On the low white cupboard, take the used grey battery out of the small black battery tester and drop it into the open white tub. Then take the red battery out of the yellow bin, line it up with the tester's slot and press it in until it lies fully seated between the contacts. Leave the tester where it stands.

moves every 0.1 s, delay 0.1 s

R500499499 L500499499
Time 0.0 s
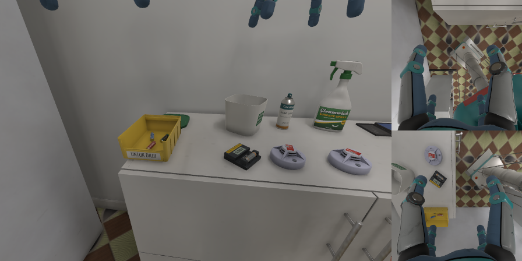C525 R537489324500600500421499439126t500427623i572500623m500572623r428500623e603423298 L472488289501600500579500561126t500573623i573500623m500427623r427500623e430419232

R501499500
R505500503500498500500
R510502508501496501500
R516505512501494502500
R520510515501491502500e521525507
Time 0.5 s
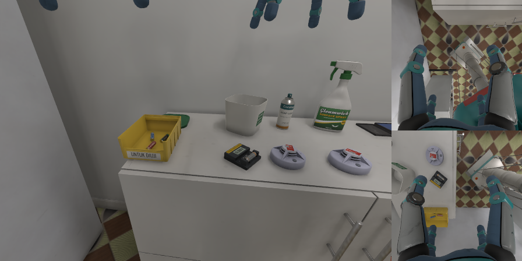C525 R539490326499600500423499436126t500427623i572500623m500572623r428500623e606425299 L472488289501600500579500561126t500573623i573500623m500427623r427500623e430419232

R520516517501488502500
R518522517501484501500
R514527516500481500500e515544518
R507532514500479500500e509546520
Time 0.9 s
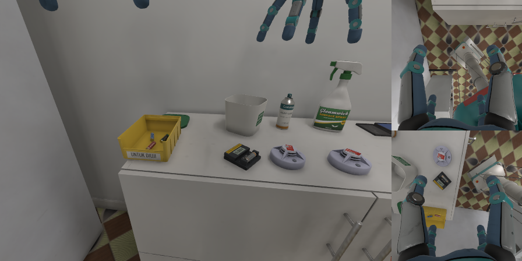C525 R546497333496600501435498424126t500427623i572500623m500572623r428500623e615439304 L472488289501600500580500561126t500573623i573500623m500427623r427500623e429419232

R500534511500477499500e502547523
R492533507500476499500e495545524
R486531504500476498500e488540524
R483526502501477498500e486535521
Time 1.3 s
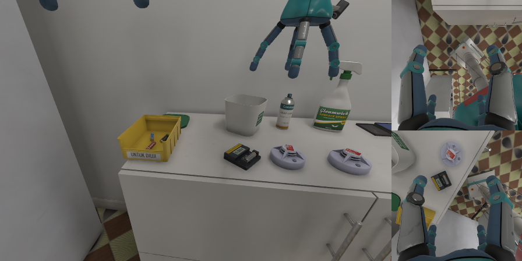C525 R547511338496600499465498407126t500427623i572500623m500572623r428500623e616459313 L472488289501600500579500561126t500573623i573500623m500427623r427500623e429419232

R483520500501480498500e484527518
R486515499501485498500e485520514
R491509499501490499500e491511508
R496503499
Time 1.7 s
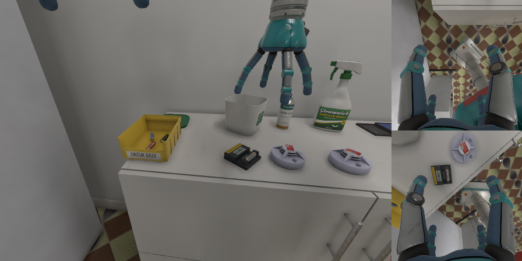C526 R539521339500600500495500400126t500427623i572500623m500572623r428500623e609472322 L472488289501600500580500561126t500573623i573500623m500427623r427500623e430419232

hold
L501499499
hold
hold
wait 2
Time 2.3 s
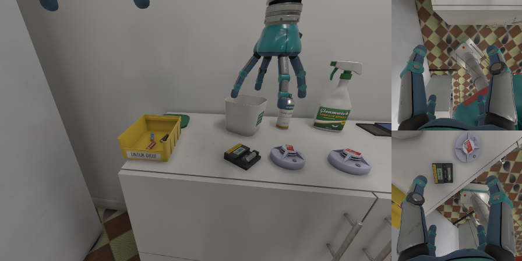C526 R539522339500600500497500400126t500427623i572500623m500572623r428500623e609473322 L472488289501600500579500561126t500573623i573500623m500427623r427500623e430419232

R501497498
hold
hold
R501500501t500501500i499500500m500499500r501500500
R502508507t500509500i491500500m500491500r509500500
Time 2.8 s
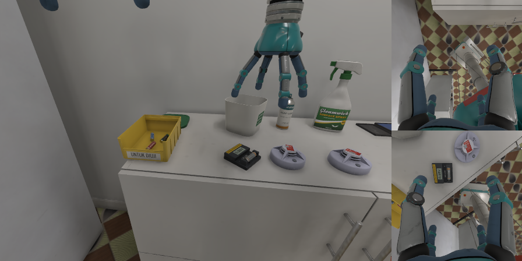C525 R539522339500600500497500400126t500427623i572500623m500572623r428500623e609472322 L472488289501600500580500561126t500573623i573500623m500427623r427500623e430419232

R503518514499500500500t500512500i488500500m500488500r512500500
R503529521499500501500t500511500i489500500m500489500r511500500
R503538525499499502500t500508499i490500499m500490499r510500499
R504544522t500506500i490500500m500489500r510500500
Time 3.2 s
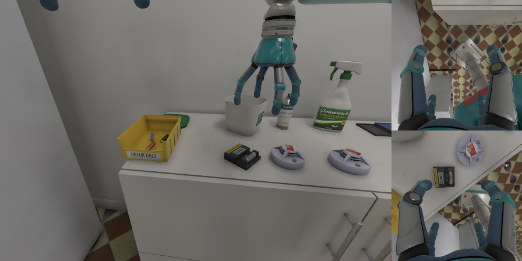C525 R540532346499600499497499400108t500439623i560500624m500560624r440500624e608479322 L472488289501600500580500561126t500573623i573500623m500427623r427500623e430419232

R504546517499500501500t500505500i489500500m500489500r511500500
R503548511499500501500t500506500i488500500m500488500r512500500
R502547507499500501500t500507500i489500500m500489500r511500500
R501538503t500508500i489500500m500489500r511500500
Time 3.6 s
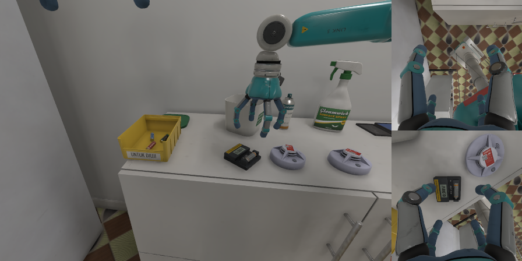C526 R541550352497600497498497400091t500445623i550500623m500549623r450500623e607487322 L472488289501600500580500561126t500573623i573500623m500427623r427500623e430419232

R501525500t500508500i488500500m500488500r512500500
R500512499t500508500i488500500m500488500r512500500
Rt500508500i488500500m500488500r512500500
Rt500511500i487500500m500487500r513500500
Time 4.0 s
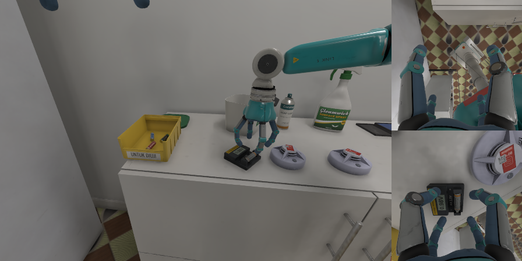C525 R541562353497600496498496400066t500456623i535500624m500535624r465500624e605494322 L472488289501600500579500561126t500573623i573500623m500427623r427500623e430419232

Rt500512500i489500500m500489500r511500500
Rt500512500i494500500m500494500r506500500
Rt500513500i496500500m500496500r504500500
Rt500507498i489500496m500489496r511500496
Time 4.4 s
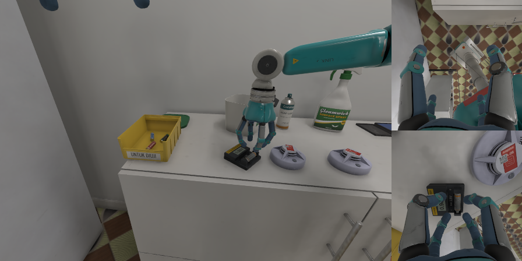C526 R541562353497600496498496400041t500470623i524500624m500524624r476500624e605494322 L472488289501600500579500561126t500573623i573500623m500427623r427500623e430419232

Rt500502500i498500500m500498500r502500500
Rt500503499i495500498m500495498r505500498
R501505498500500501500t500499501i504500501m500504501r496500501
R502513496t500502499i498500499m500498499r502500499
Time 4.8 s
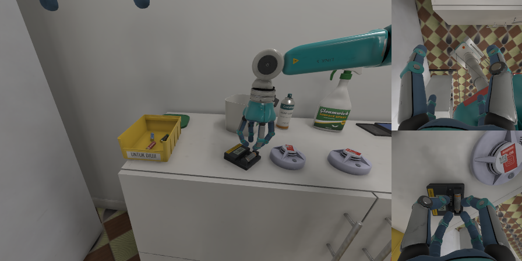C526 R541562353497600497498496400030t500475623i519500622m500519622r481500622e605494322 L472488289501600500580500561126t500573623i573500623m500427623r427500623e430419232

R503516495t500509497i488500495m500488495r512500495
R502514498t500501500i501500501m500502501r499500501
R501512499t500504499i496500498m500496498r504500498
R500510499t500497502i509500503m500509503r491500503
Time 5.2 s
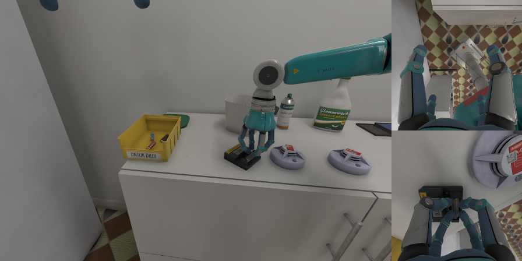C525 R542568352496600497497497400020t500482620i515500621m500515621r485500621e605497321 L472488289501600500580500561126t500573623i573500623m500427623r427500623e430419232

R500510498t500495504
Rt500492505
Rt500491506i505500502r497500501
Rt500488507i502500501
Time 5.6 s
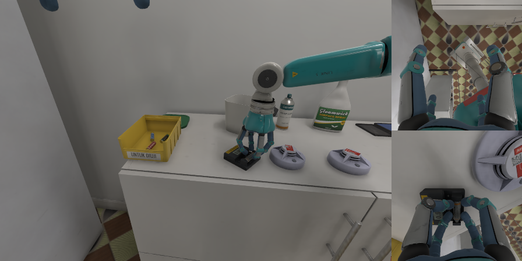C525 R541569353496600498497498400023t500485619i521500623m500521623r479500623e605497321 L472488289501600500580500561126t500573623i573500623m500427623r427500623e430419233

Rt500489506i499500500m500499500r501500500
R500508496t500501504i490500500m500490500r509500500
R500507496t500499501i491500496m500492497r508500497
R500506496t500511495i476500487m500477487r524500487
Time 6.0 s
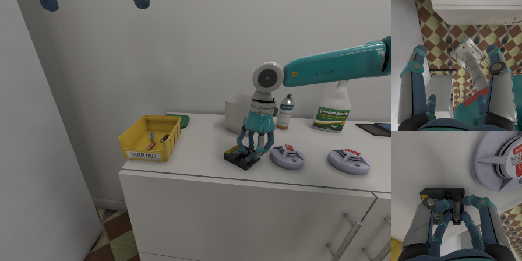C525 R541569353496600499497499400023t500485620i521500623m500521623r479500623e605497321 L472488289501600500580500561126t500573623i573500623m500427623r427500623e430419233

Rt500514492i472500482m500476484r525500484
R500502499i478500487m500480488r520500488
Rt500507497i488500493m500490495r510500494
Rt500506497i488500493m500489494r511500493
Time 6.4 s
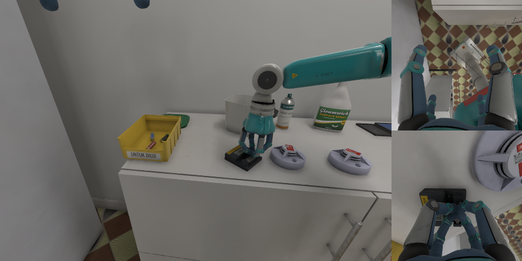C525 R541570352496600497497497400000t500493617i506500617m500506616r494500617e605498321 L472488289501600500580500561126t500573623i573500623m500427623r427500623e430419232

R501500499t500508496i486500492m500487493r513500492
R501500499t500495505i506500506m500507507r494500506
hold
Rt500498501i500500501m500501502r500500501
R501502499t500515491i482500488m500482488r521500486
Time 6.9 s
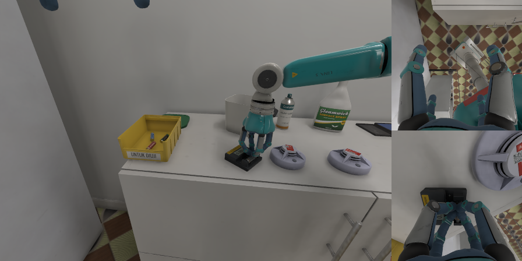C525 R541569353496600497498497400006t500489622i507500619m500507620r490500622e605497321 L472488289501600500579500561126t500573623i573500623m500427623r427500623e430419232

R501501499t500523483i472500477m500472476r532500473
R501499499t500518488i476500482m500476482r525500480
Rt500513491i480500486m500479485r521500484
Rt500495503i505500503m500504503r497500502
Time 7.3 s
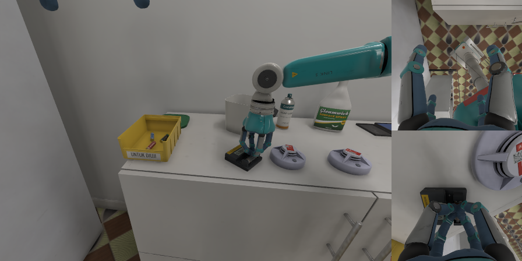C526 R541569352496600496497496400000t500494619i505500618m500506619r494500619e605497321 L472488289501600500580500561126t500573623i573500623m500427623r427500623e430419232

Rt500500501i499500500m500498499r503500499
R500497496t500497501i502500501m500501501r499500500
R500497493t500493501i508500502m500508502r493500501
R500497495t500488502i514500503m500514503r486500502
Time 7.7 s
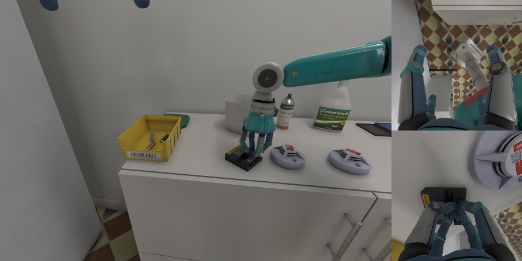C526 R541569351496600496497496400004t500490621i508500620m500508620r492500621e606497321 L472488289501600500579500561126t500573623i573500623m500427623r427500623e430419232

R500498498t500488502i514500503m500513503
R500501499r490500502
R500504499i505500501
R500505500t500499500m500502500
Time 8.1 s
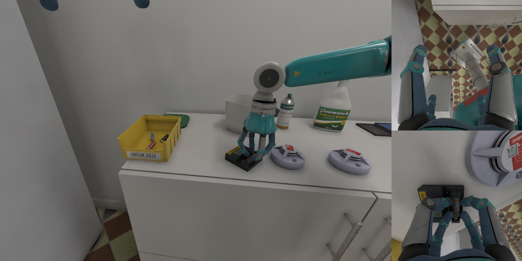C526 R541569350496600496497496400029t500478623i521500623m500521623r479500623e606497320 L472488289501600500580500561126t500573623i573500623m500427623r427500623e430419232

R500506500
R500504499
R501501499
hold
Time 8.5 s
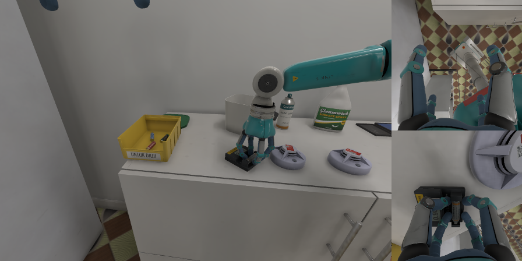C525 R541571350496600497497496400031t500478623i522500623m500522623r478500623e605498320 L472488289501600500580500561126t500573623i573500623m500427623r427500623e430419232

hold
R502499500t500507500i493500500m500493500r507500500
Rt500509498i490500497m500490497r510500497
R502499501t500517492i476500487m500476487r524500487
R502499500t500511493i483500490m500483490r518500490
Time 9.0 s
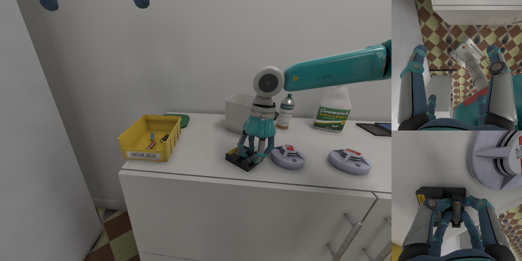C525 R542571351496600496497496400021t500484622i516500622m500518623r481500623e606498320 L472488289501600500580500561126t500573623i573500623m500427623r427500623e430419232

Ri485500491m500482489r518500489
Ri484500491m500481489r520500489
Rt500508495i483500490m500480488r521500488
Ri482500489m500479487r522500487
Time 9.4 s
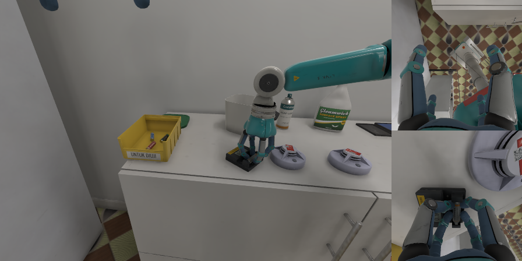C525 R542571351496600496497496400019t500486620i516500621m500518623r481500623e606498320 L472488289501600500580500561126t500573623i573500623m500427623r427500623e430419232

Rt500509494i481500488m500478486r523500486
Rt500510494i480500487m500477485r524500485
R500499500500500499500t500511493i479500486m500476484r525500484
R500500500500500493500i478500485m500475483r526500483
R499501501500500488500t500512493i477500485m500473483r527500483
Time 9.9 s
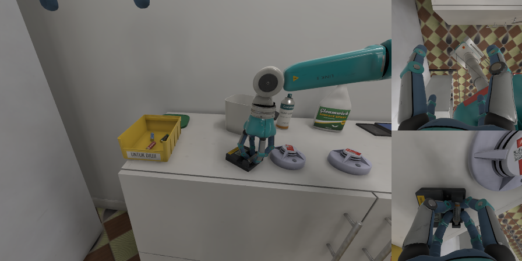C525 R542571351500600496497496400019t500486620i516500621m500518623r481500622e604499321 L472488289501600500580500561126t500573623i573500623m500427623r427500623e429419232

R498502501500500485500t500513492i476500483m500472481r528500481
R499503500499501484500t500513492i475500483r529500480
R500504500499501483500t500514492i474500482m500470479r529500480
R500504501499500482500t500515491i474500481
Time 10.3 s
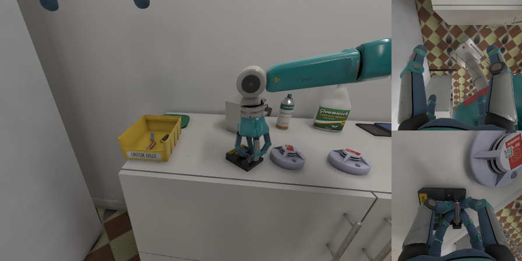C525 R541571351520598496496497400015t500487619i515500621m500515621r486500620e595501326 L472488289501600500580500561126t500573623i573500623m500427623r427500623e430419232

R500504501499500482500t500515490i473500480m500473480r526500481
R500505501499501482500t500516489i472500479m500472479r527500480
R500506501499501482500t500517489i471500478m500471478r528500479
R500507501499500483500t500517488i470500477m500470477r528500478
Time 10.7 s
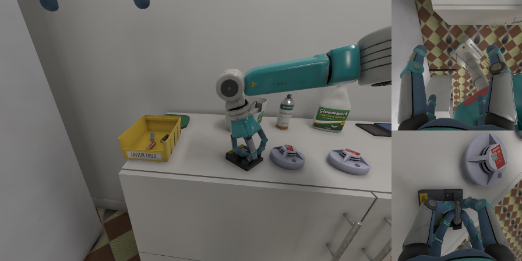C525 R541570352542591496496497400015t500487619i515500621m500515621r486500620e584504330 L472488289501600500580499561126t500573623i573500623m500427623r427500623e430419233

R500507501499500483500t500518488i469500476m500469476r529500477
R500507501499501483500t500518487i469500475m500468475r529500476
R501508501499501488500t500519487i468500474m500468474r529500475
Rt500519486i467500472m500467472r530500473
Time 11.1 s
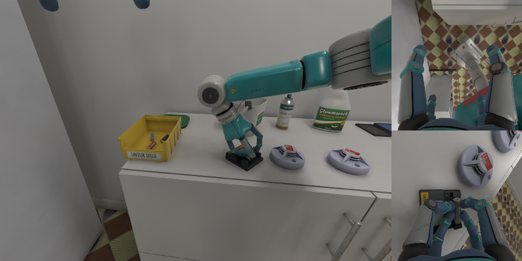C525 R540569352557582495495497400015t500488619i515500621m500515621r488500620e576505331 L472488289501600500580499561126t500573623i573500623m500427623r427500623e430419233

Rt500520486i466500471m500466471r530500472
Rt500520485i466500470m500465470r531500471
R504508501500501497500t500521484i465500469m500464469r532500470
R503498501i464500468m500464468r532500469e498495502
R503487502500500498500t500522483i464500467m500463467r533500468e501485506
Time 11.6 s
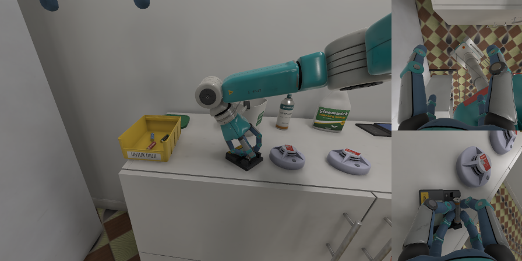C525 R540568352558581495495497400014t500488619i515500621m500515621r488500620e574505332 L472488289501600500580499561126t500573623i573500623m500427623r427500623e430419233

R503478505500499502500e505477508
R502470508501498506500e512470507
R503462513501497510500e517459507
R504456518501495514500e521452505
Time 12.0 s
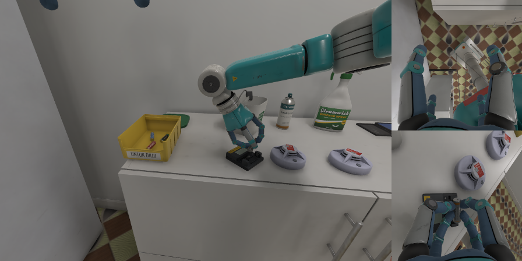C525 R541559355554584496498497400014t500488619i515500621m500515621r487500620e579491334 L472488289501600500580500561126t500573623i573500623m500427623r427500623e430419232

R505454523501494515500e524457500
R506456526501494515500
R507462532501494515500
R508469538502494515500
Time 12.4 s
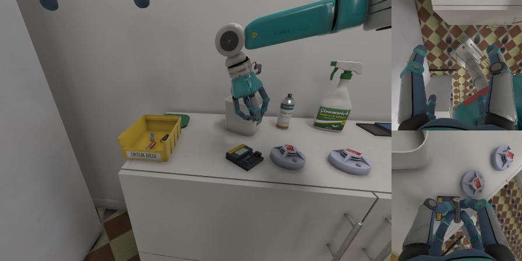C525 R542540366534594502507499400014t500488619i515500621m500515621r487500620e589476333 L472488289501600500579500561126t500573623i573500623m500427623r427500623e430419232

R509479544502494515500
R510487546503494515500
R511495548503494515500
R511501548503494513500
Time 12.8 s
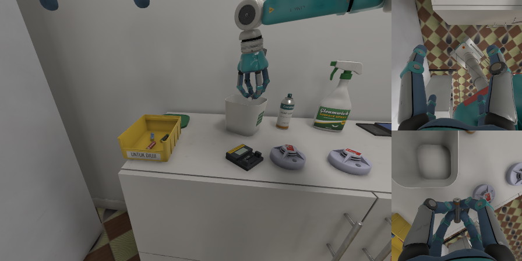C526 R545533382515599507514504401014t500488619i515500621m500515621r487500620e592474332 L472488289501600500580500561126t500573623i573500623m500427623r427500623e430419232

R510505548503496508500
R509507546502498504500
R506510533
R504512518
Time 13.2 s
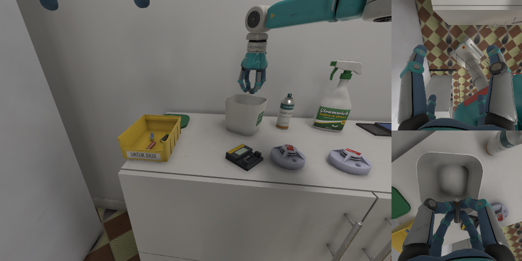C526 R549535405500599510519510402014t500488619i515500621m500515621r487500620e580479336 L472488289501600500580500561126t500573623i573500623m500427623r427500623e430419232

R502507507
hold
R501499499
R501499499500500499500
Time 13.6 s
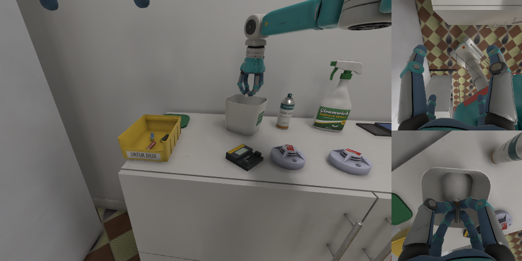C526 R550538409501599510519510402014t500488619i515500621m500515621r487500620e577480336 L472488289501600500580500561126t500573623i573500623m500427623r427500623e430419232

hold
hold
R500503499t500518488i470500477m500470478r528500478
R500506499t500506496i488500494m500488494r511500494
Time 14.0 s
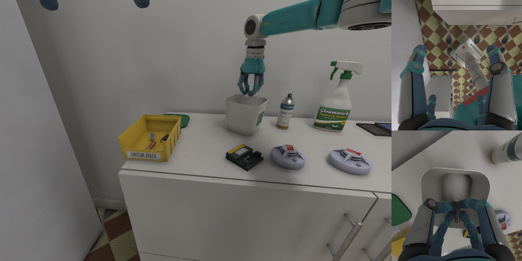C526 R550539409502599510519510402014t500488619i515500621m500515621r487500620e577480336 L472488289501600500580500561126t500573623i573500623m500427623r427500623e430419232

Rt500499500i501500500m500501500r499500500
Rt500498500i502500500m500502500r498500500
Rt500497500i503500500m500503500r497500500
Rt500497500i504500500m500503500r497500500
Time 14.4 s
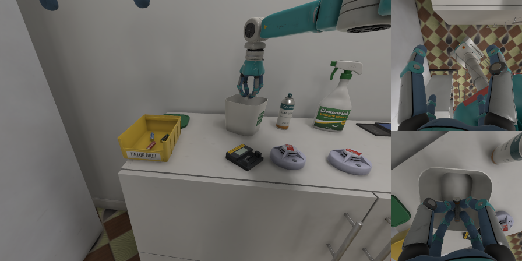C526 R550541409502599510519510402017t500486619i516500621m500517621r485500621e577481336 L472488289501600500580500561126t500573623i573500623m500427623r427500623e430419232

Rt500495502i506500501m500505501r494500501
R500499500t500493503i506500502m500505502r493500502
Rt500493504i505500502m500505502r493500502
Rt500494502i504500501m500504501
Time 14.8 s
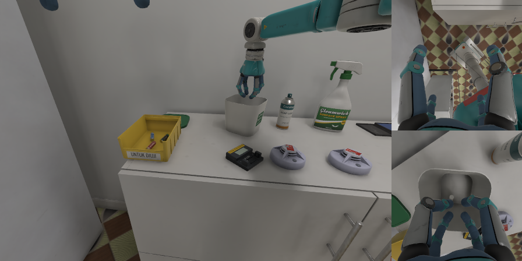C526 R550541409502599510519510402026t500481620i521500622m500521622r480500621e577481336 L472488289501600500580500561126t500573623i573500623m500427623r427500623e430419232

Rt500498502i500500501m500501501r499500501
R493496495500499501500t500502500i496500499m500495499r504500499
R482494490499498502500t500500501i499500500m500499500r500500501
R468492484499496503500t500501500r500500501
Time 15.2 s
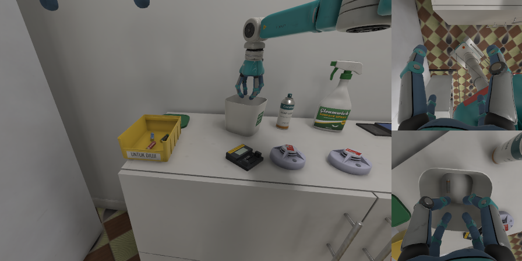C526 R547540408501599510520510403031t500478623i522500623m500522623r478500623e577481336 L472488289501600500580500561126t500573623i573500623m500427623r427500623e430419232

R457492479499495503500
R452494476498494503500
R451497476498494504500r500500499
R451500476499494504500
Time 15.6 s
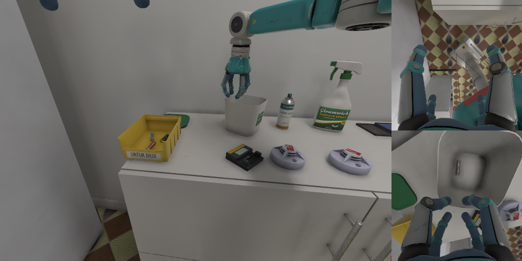C526 R529538399496600508527509404032t500478623i523500623m500523623r477500624e574481337 L472488289501600500580500561126t500573623i573500623m500427623r427500623e430419232

R451501476499494504500
R451501476498494504500
R451502476498494505500
R451502475499494505500
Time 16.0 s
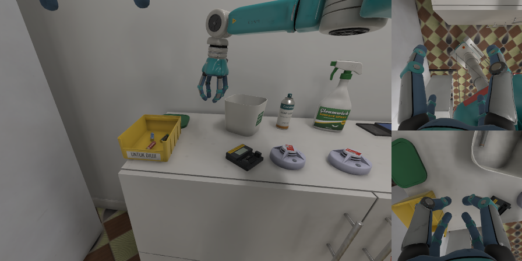C526 R507539388489599505535508407032t500478623i523500623m500523623r477500623e566483338 L472488289501600500580500561126t500573623i573500623m500427623r427500623e430419232

R451502476500494504500
R451502476500493504500
R452503476499494504500
R452507476499495504500
